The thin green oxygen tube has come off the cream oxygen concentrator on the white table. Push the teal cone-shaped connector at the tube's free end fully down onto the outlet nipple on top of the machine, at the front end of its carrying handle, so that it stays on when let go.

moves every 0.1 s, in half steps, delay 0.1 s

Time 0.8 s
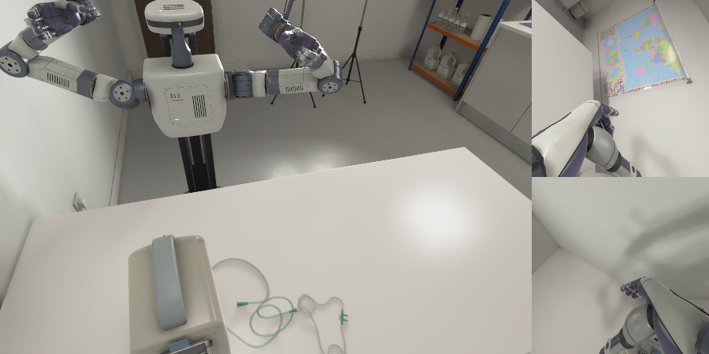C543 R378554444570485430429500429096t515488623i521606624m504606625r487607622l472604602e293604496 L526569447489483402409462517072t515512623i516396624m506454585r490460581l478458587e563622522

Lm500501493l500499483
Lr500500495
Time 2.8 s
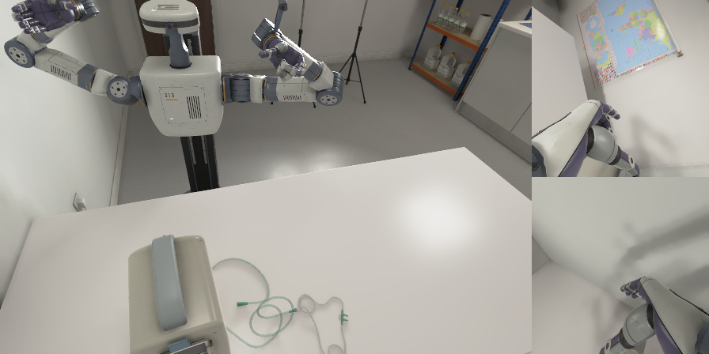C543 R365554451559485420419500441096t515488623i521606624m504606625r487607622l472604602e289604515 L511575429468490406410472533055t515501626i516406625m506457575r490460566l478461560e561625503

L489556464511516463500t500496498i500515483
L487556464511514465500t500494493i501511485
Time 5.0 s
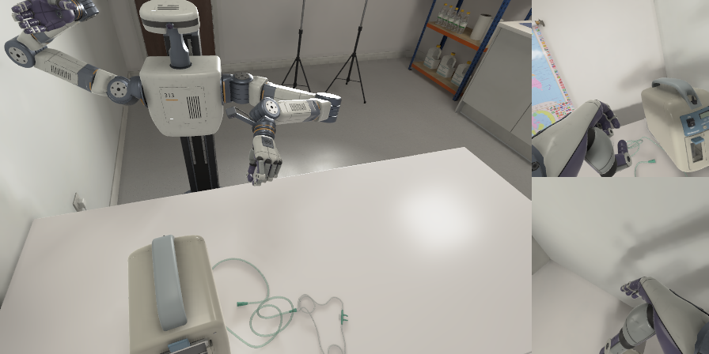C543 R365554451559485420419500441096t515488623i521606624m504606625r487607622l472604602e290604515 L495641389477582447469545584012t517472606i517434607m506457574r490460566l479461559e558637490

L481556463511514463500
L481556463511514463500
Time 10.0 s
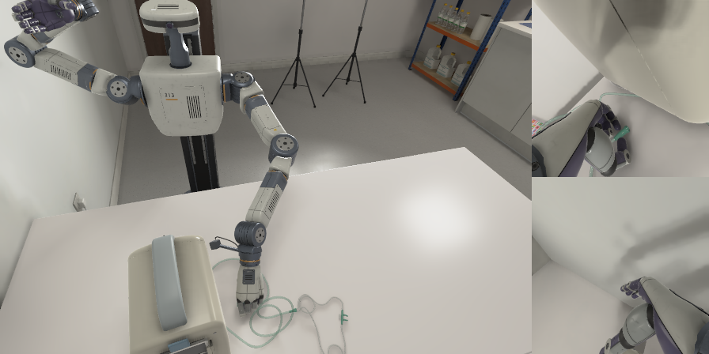C543 R365554451559485420419500441096t515488623i521606624m504606625r487607622l472604602e289604515 L492720344500599486498514599005t518468606i518439608m506457574r490460566l479461559e519658451

Lt500504501i501505500
Lt500504501i501505500
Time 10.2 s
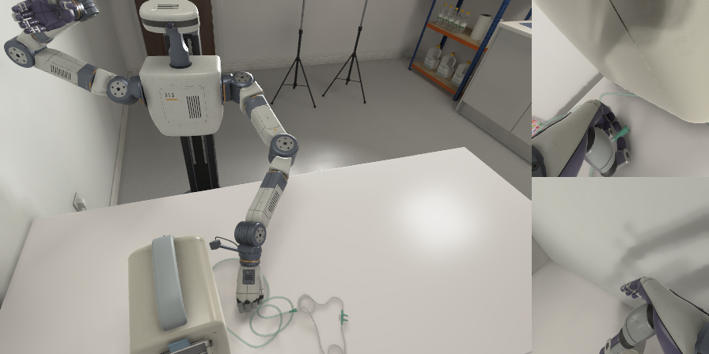C543 R365554451559485420419500441096t515488623i521606624m504606625r487607622l472604602e289604515 L492721344500599486498514599003t518467605i518442608m506457574r490460566l479461559e519658451

Li500505500
Lt500502501i500501500
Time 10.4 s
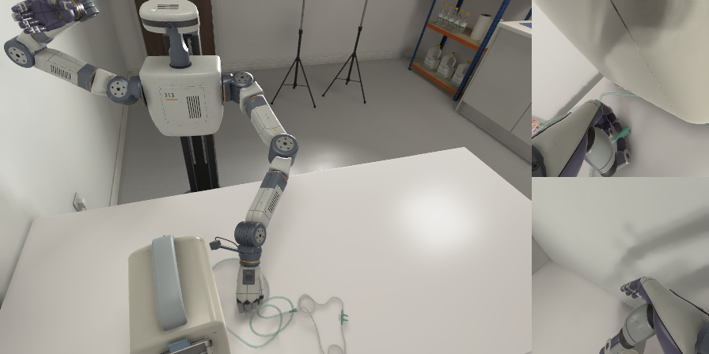C543 R365554451559485420419500441096t515488623i521606624m504606625r487607622l472604602e289604515 L492720344500599486498514599003t518468605i519445608m506457574r490460566l479461559e519658451

Lt500499500i500502498m500500499r500500499
Lt501496499i501503497m501500497r500500497l500500497
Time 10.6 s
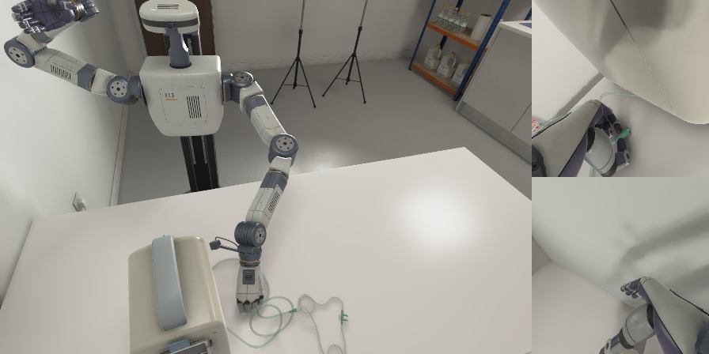C543 R365554451559485420419500441096t515488623i521606624m504606625r487607622l472604602e289604515 L492720344500599486498514599002t518469605i519446608m506457574r490460566l479461559e519658451

Lt501495499i501505497
Li501504498m500500497r500500497l501500497
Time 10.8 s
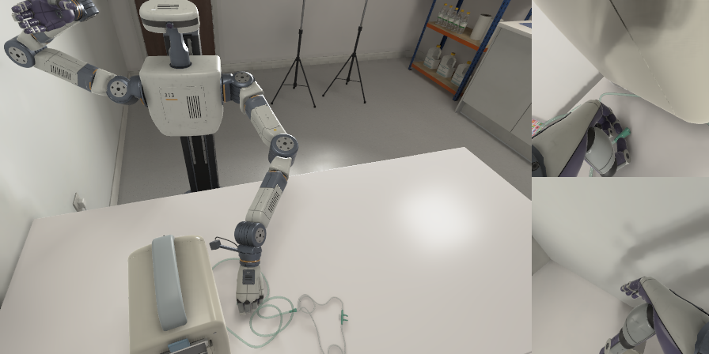C543 R365554451559485420419500441096t515488623i521606624m504606625r487607622l472604602e289604515 L492721344500599486498514599001t518468605i519446607m506457573r490460565l479461559e519658451

Lt500496499i501506498m500500497r500500497l501499498
Lm500500497r500500497l501499498
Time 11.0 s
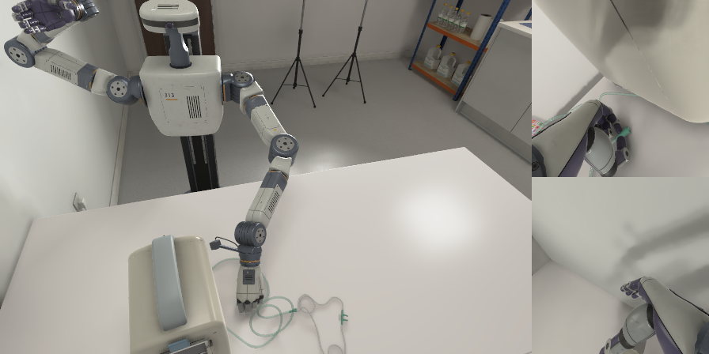C543 R365554451559485420419500441096t515488623i521606624m504606625r487607622l472604602e289604515 L492721344500599486498514599000t518466605i519446607m507457571r490460563l479461557e519658451

Lm500500497r500500497l500500498
Lm500500497r500500497l500500498
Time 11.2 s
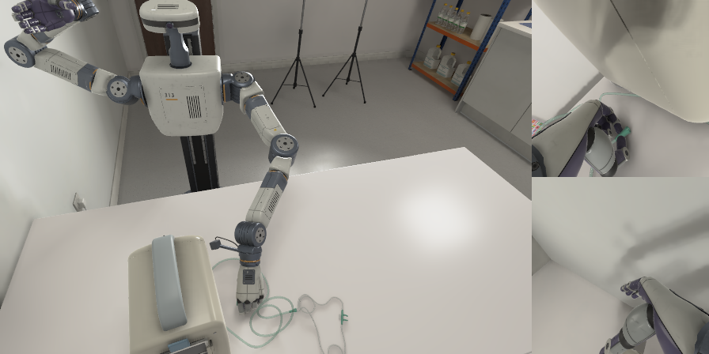C543 R365554451559485420419500441096t515488623i521606624m504606625r487607622l472604602e289604515 L492721344500599486498514599000t518465605i520446608m506457569r490460561l479460555e519658451

hold
Lt500495498i501507496m500500497r500499498l500499498
L500494500t500495497i501508495m500499498
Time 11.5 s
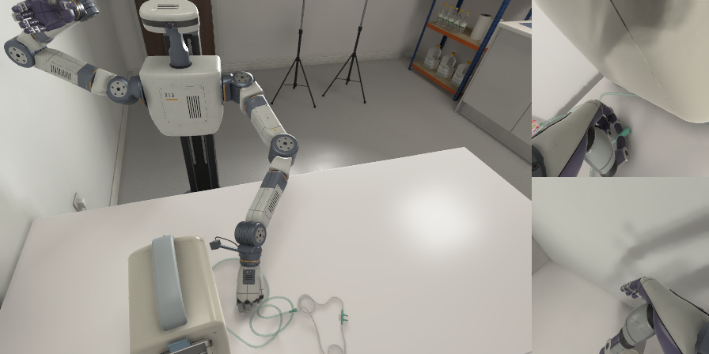C543 R365554451559485420419500441096t515488623i521606624m504606625r487607622l472604602e289604515 L492721344500599486498514599000t518465606i520446608m506457566r491460559l479460553e519658451

L498484502t500494497i501509495m500499498r499499498
L494476511i501509496r499499499l500499499
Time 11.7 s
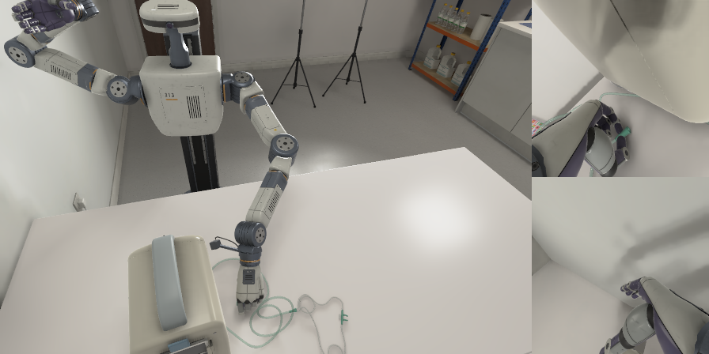C543 R365554451559485420419500441096t515488623i521606624m504606625r487607622l472604602e289604515 L492720344500599486498514599000t518465606i520447608m506457565r491459558l479459552e519658451

L490476527t500496498i500506497m500499498r499499499l500499499
L486476544t500497499i499505498m500499499r500498499
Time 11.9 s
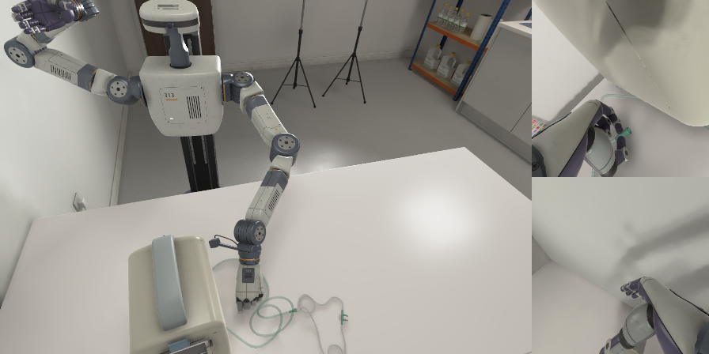C543 R365554451559485420419500441096t515488623i521606624m504606625r487607622l472604602e289604515 L491718345500599486498514599000t518465606i521447608m506456564r490459557l478459552e521657451

L480478556t501497498m500499500r500499500
L477474559t501496498i500506497m500500501
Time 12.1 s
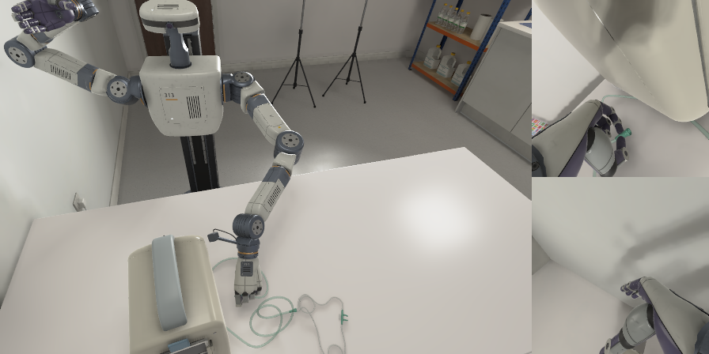C543 R365554451559485420419500441096t515488623i521606624m504606625r487607622l472604602e289604515 L490716349500599486498514599000t517465606i520447608m506455563r490458557l478458551e525656453

L480472554t501495497i501507496
L487480533t501494496r500499499
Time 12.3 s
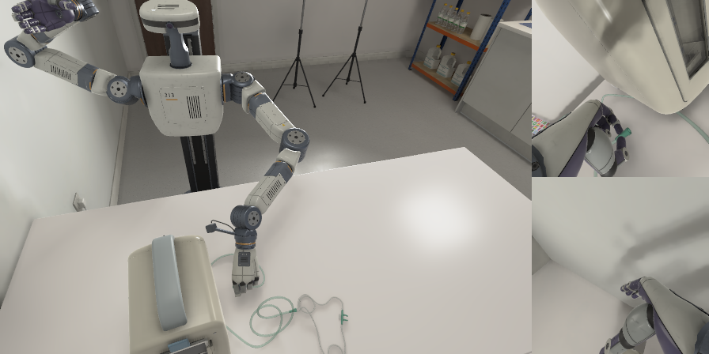C543 R365554451559485420419500441096t515488623i521606624m504606625r487607622l472604602e289604515 L488714353500599486498514599000t517466607i519447609m506455563r490458557l478458551e530655456

L494494513t502493496i502508495m500500499
Lt501494497i501507496
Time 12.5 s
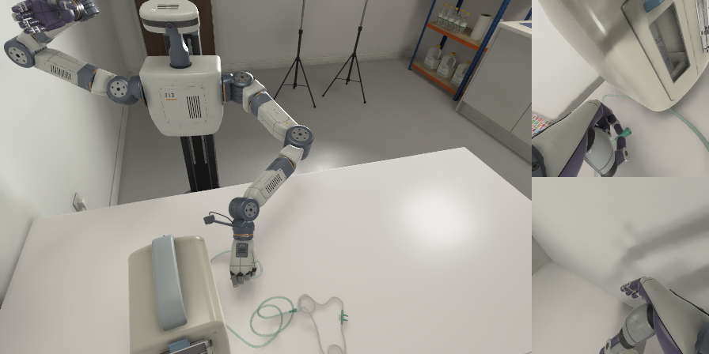C543 R365554451559485420419500441096t515488623i521606624m504606625r487607622l472604602e289604515 L486710359500599485498515599000t517466606i519447609m506455563r490457557l478458551e532654458

Lt501497498i501505497
Lm500500501
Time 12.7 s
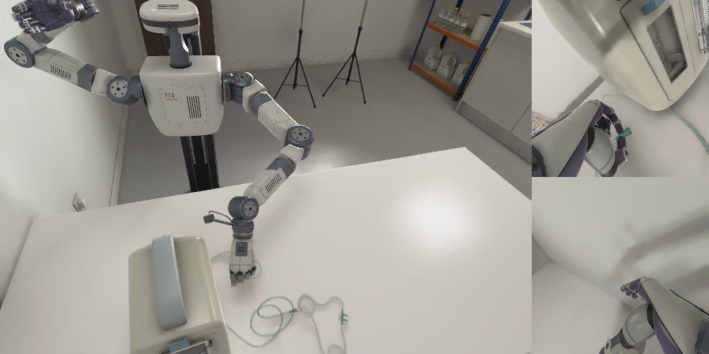C543 R365554451559485420419500441096t515488623i521606624m504606625r487607622l472604602e289604515 L486711359500599486498514599000t518466606i520447608m506455563r490457556l478458551e532654458

Lr500500501
Ll500500501
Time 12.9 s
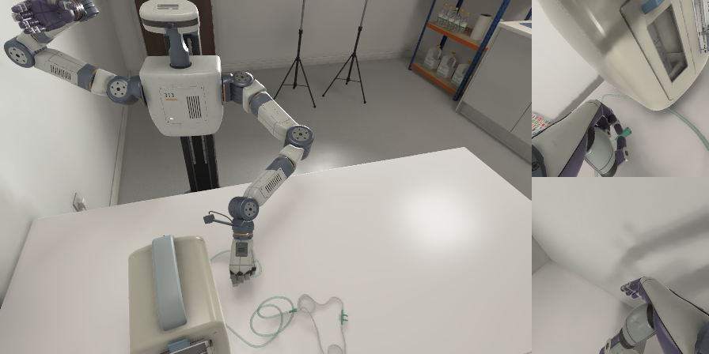C543 R365554451559485420419500441096t515488623i521606624m504606625r487607622l472604602e289604515 L486711359500599486498514599000t518466606i519447608m506455563r490457556l478458551e532654458

hold
R500504500
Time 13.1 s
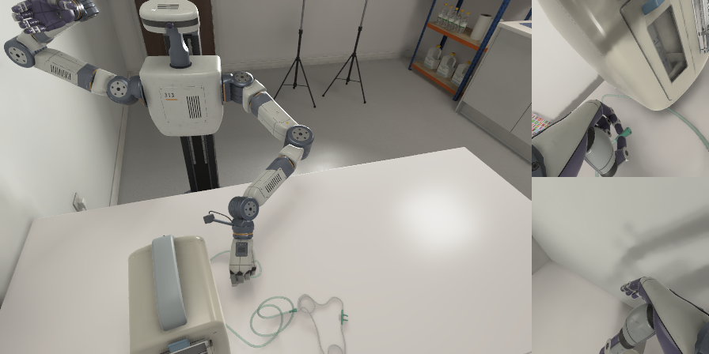C543 R365554451559485420419500441096t515488623i521606624m504606625r487607622l472604602e289604515 L486711359500599486498514599000t518466606i520447608m506455564r490457557l478458551e532654458

R500508500e500508500 L500498500e502502500
R500512500e502512500 Le502506500
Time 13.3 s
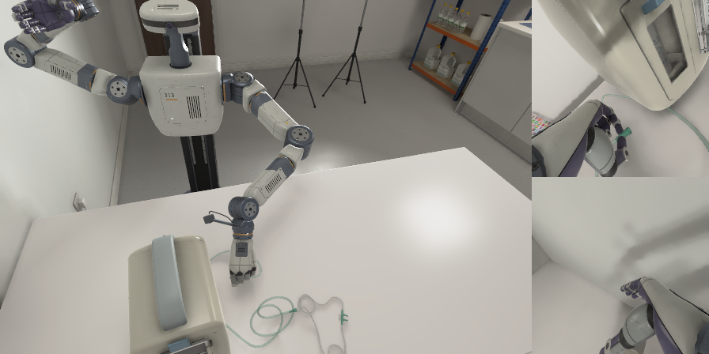C543 R365554451559485420419500441096t515488623i521606624m504606625r487607622l472604602e289604515 L486711359500599486498514599000t518466606i520447608m506455564r490457557l478458552e532654458

R500514500e502516502 Le502508500
R500518500e500518500 Le502510500
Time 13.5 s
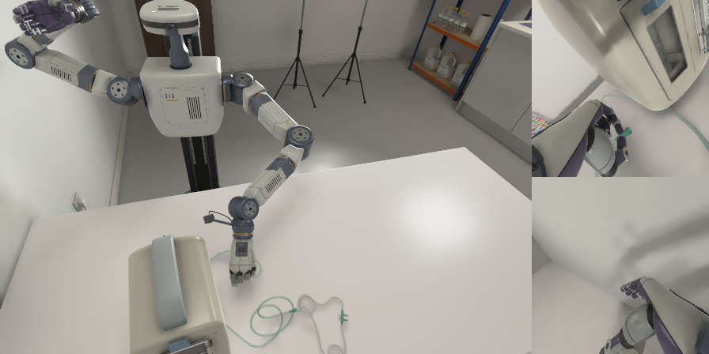C543 R365555451559485420419500441096t515488623i521606624m504606625r487607622l472604602e289606515 L486711359500599486498514599000t518466606i520447608m506455564r490457557l478458552e532655458

R500522500e500524500 Le504512501
R500528500e500528500 Le504514501
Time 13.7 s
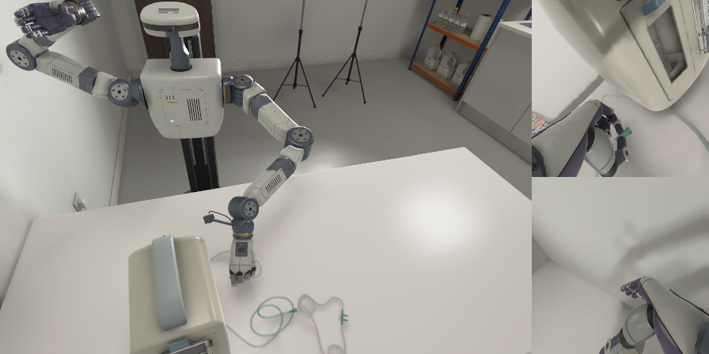C543 R365557451559485420419500441096t515488623i521606624m504606625r487607622l472604602e289608515 L486711359500599486498514599000t518466606i520447608m506455564r490457557l478458552e533656458

R500530500e500530500 Le504516499
R500532500e500532500 Le504516499
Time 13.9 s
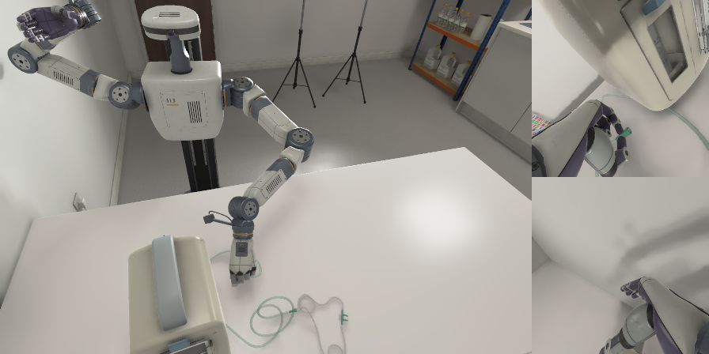C543 R365560451559485420419500441096t515488623i521606624m504606625r487607622l472604602e289610515 L486711359500599486498514599000t518466606i520447608m506455564r490457557l478458552e533657458

R500536500e500536500 Le504520499
R500538500e500540500 Le504522499
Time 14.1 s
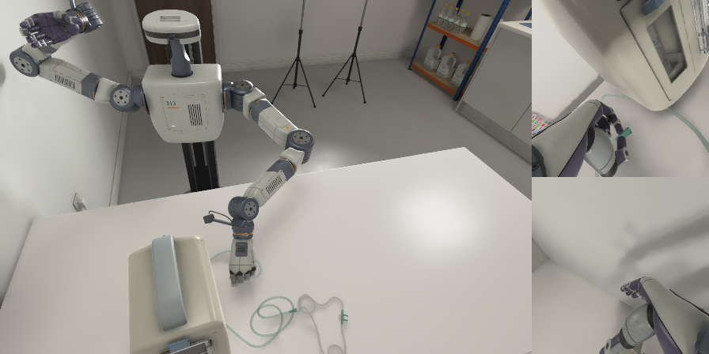C543 R365563451559485420419500441096t515488623i521606624m504606625r487607622l472604602e289614515 L486711359500599486498514599000t518466606i520447608m506455564r490457557l478458552e533659458

R500540500e500542500 Li500504498m500500501r500501500l501501500e502522498
R500542500e500544502 Le502522498
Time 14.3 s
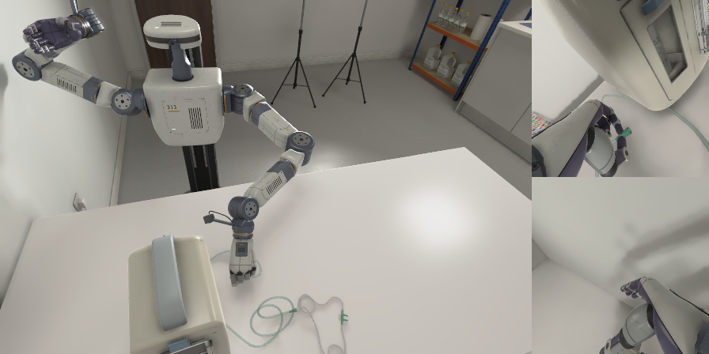C543 R365567451559485420419500441096t515488623i521606624m504606625r487607622l472604602e289618515 L486711359500599486498514599000t518466606i520447608m506455564r490457557l478458552e534661458

R500544500e500544502 L500498500e502524498
R500548500e500546500 Le502524498
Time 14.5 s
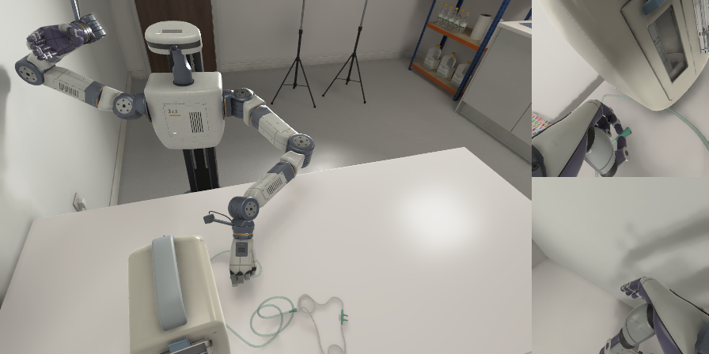C543 R365571451559485420419500441096t515488623i521606624m504606625r487607622l472604602e290622515 L486711359500599486498514599000t518466606i519447609m506455564r490458557l478459552e534663458

R500548500e498546500 Le500524498
R500548500e498546498 Le500524498
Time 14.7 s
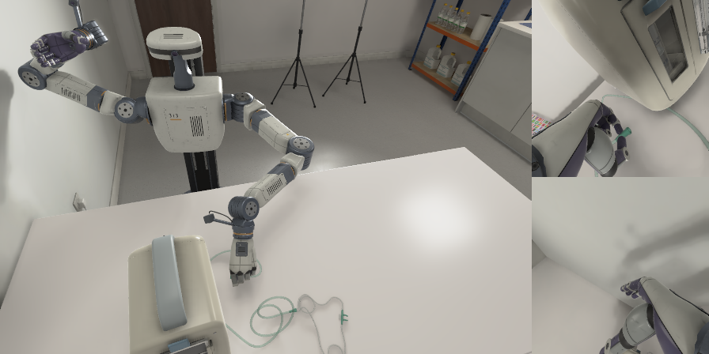C543 R365576451559485420419500441096t515488623i521606624m504606625r487607622l472604602e289627515 L486710359500599486498514599000t518466606i519447609m506455564r490458557l479459552e534666458

R500548500e498546498 Le500524498
R500548500e498546498 Le498524498
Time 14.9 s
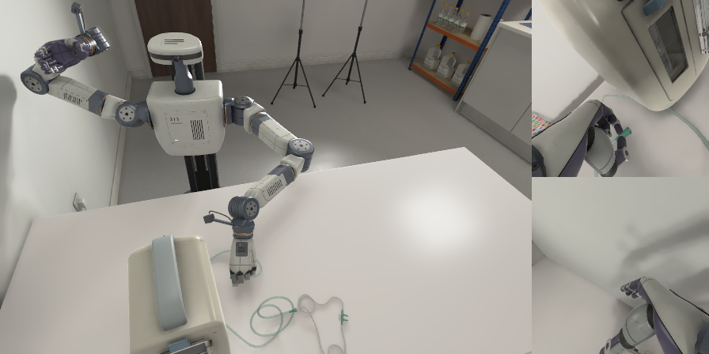C543 R365581451559485420419500441096t515488623i521606624m504606625r487607622l472604602e289632515 L486710359500599486498514599000t518466606i519447609m506455564r490458557l479459552e534668458

R500548500e498546500 Le498522498
R500546500e500544500 Le498522498
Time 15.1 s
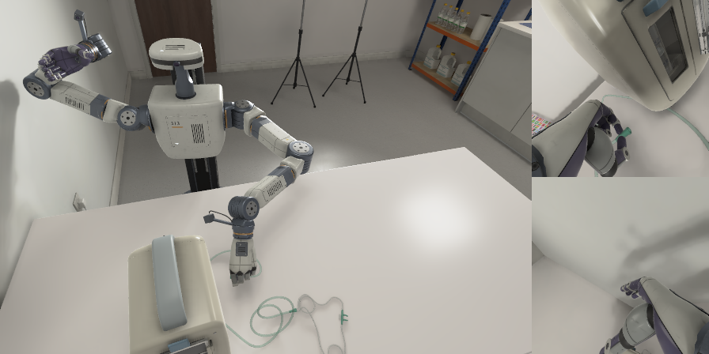C543 R365586451559485420419500441096t515488623i521606624m504606625r487607622l472604602e289636515 L486710359500599486498514599000t518466606i519447609m506455564r490458557l479459552e534671458

R500544500e500544500 Le498524498
R500544500e500544500 Le496526497
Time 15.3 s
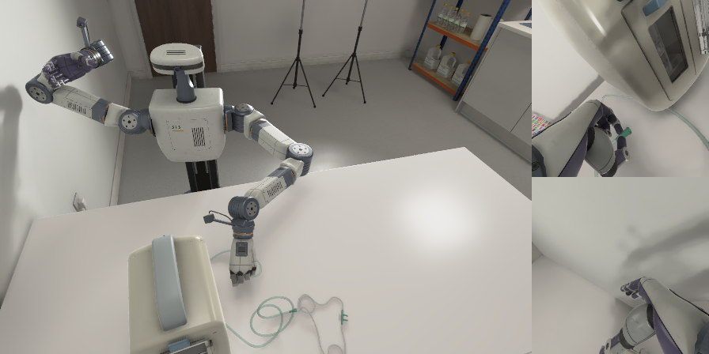C543 R365591451559485420419500441096t515488623i521606624m504606625r487607622l472604602e289641515 L486710359500599486498514599000t518466606i519447609m506455564r490458557l479459552e534673458

R500542500e500542500 Le496524497
R500540500e500542500 Le496522497
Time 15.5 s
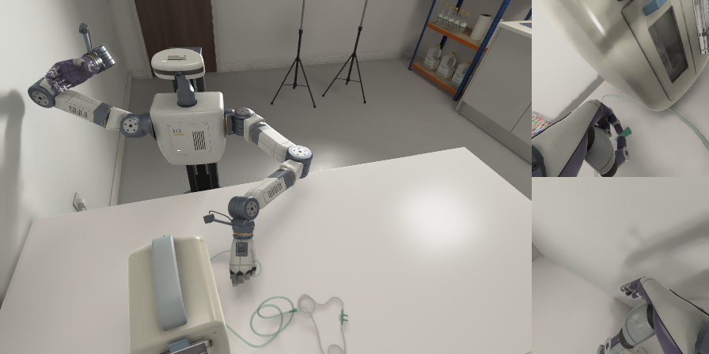C543 R365596451559485420419500441096t515488623i521606624m504606625r487607622l472604602e289646515 L486710359500599486498514599000t518466606i519447609m506455564r490458557l479459552e534676457

R500538500e502540502 Le496524497
R500536500e502538502 L500502500e496524497
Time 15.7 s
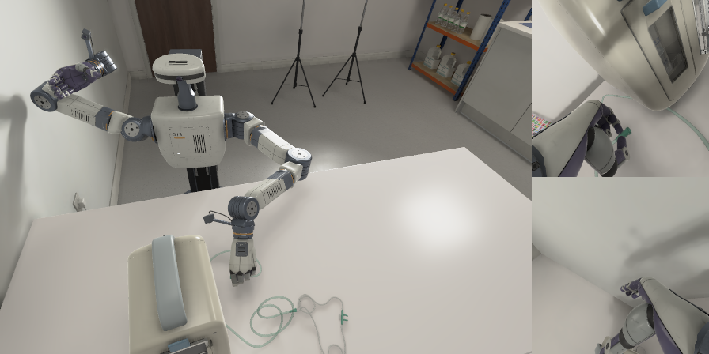C543 R365600451559485420419500441096t515488623i521606624m504606625r487607622l472604602e289650515 L486710359500599486498514599000t518466606i519447609m506455564r490458557l479459552e534678457

R500532500e502536502 Le496522497
R500528500e502532502 Le496518497
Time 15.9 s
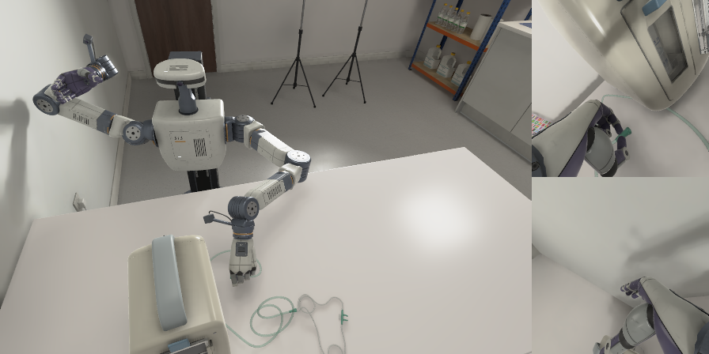C543 R365604451559485420419500441096t515488623i521606624m504606625r487607622l472604602e289654515 L486711359500599486498514599000t518466606i519447609m506455564r490458557l479459552e533681457

R500526500e502528502 Le496516497
R500522500e500522500 Le496512497
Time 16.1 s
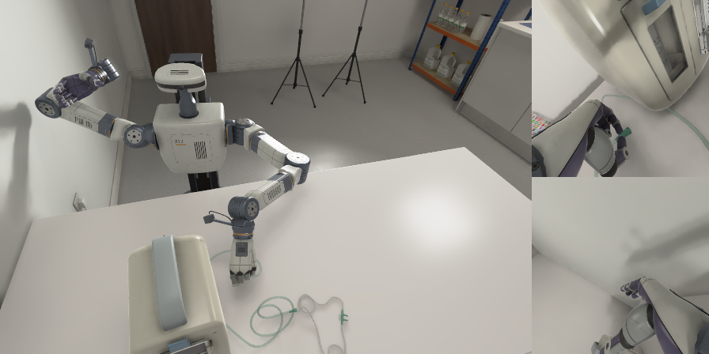C543 R365607451559485420419500441096t515488623i521606624m504606625r487607622l472604602e289657515 L486711359500599486498514599000t518466606i519447609m506455564r490458557l479459552e533683457

R500518500e500518500 Le498510500
R500514500e500514500 L500502500
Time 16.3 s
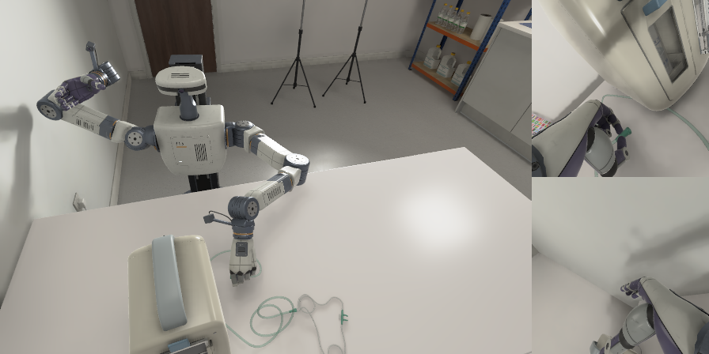C543 R365609451559485420419500441096t515488623i521606624m504606625r487607622l472604602e290660516 L486710359500599486498514599000t518466606i519447609m506455564r490458557l479459552e533684457

R500510500 Lt500496497
R500506500
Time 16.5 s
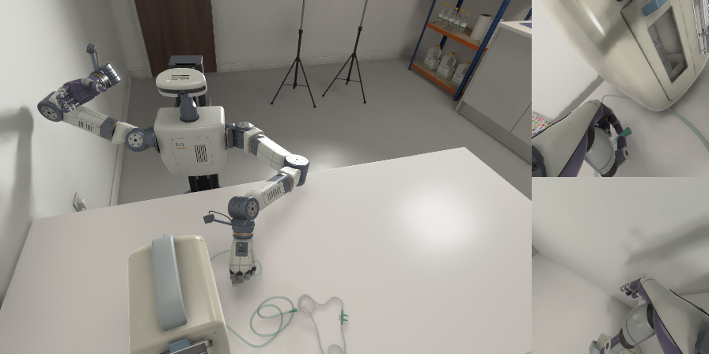C543 R365610451559485420419500441096t515488623i521606624m504606625r487607622l472604602e290661516 L486711359500599486498514599000t518466606i519447609m506455564r490458557l479459552e532685457

hold
hold
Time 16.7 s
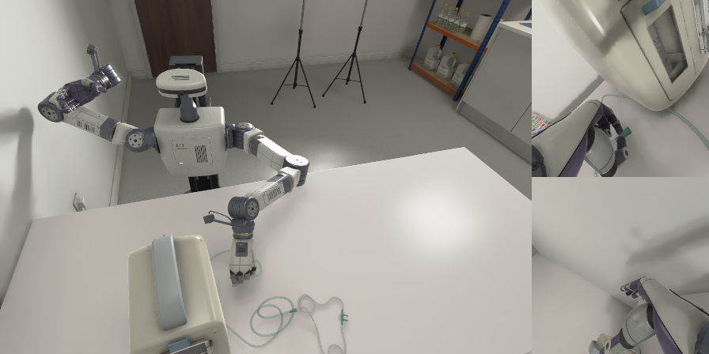C543 R365611451559485420419500441096t515488623i521606624m504606625r487607622l472604602e290662516 L486710359500599486498514599000t518465606i519447609m506455564r490458557l479459552e532685457

hold
L495478518495506489500
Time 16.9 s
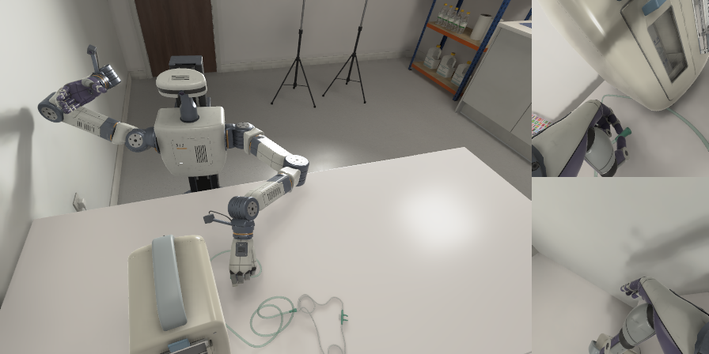C543 R365611451559485420419500441096t515488623i521606624m504606625r487607622l472604602e289662515 L486710359500599486498514599000t518465606i519447609m506455564r490458557l479459552e532685457

L489456537489512480500
L485440552484516473500
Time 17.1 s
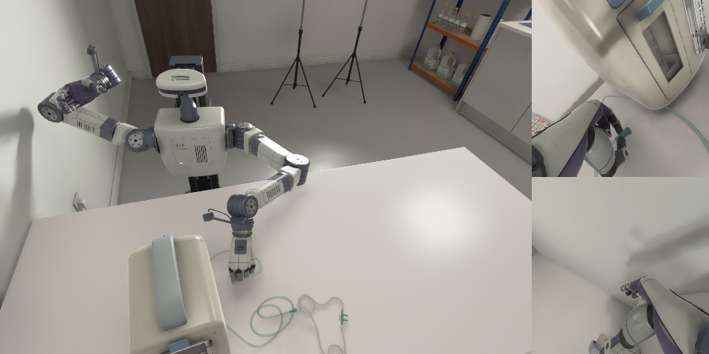C543 R366611451559485420419500441096t515488623i521606624m504606625r487607622l472604602e289662515 L485708361504599484501516599000t518465606i519447609m506455564r490458557l479459552e533684457

L486442559484518471500
L484442558482520469500t501495497i501505498m500500499
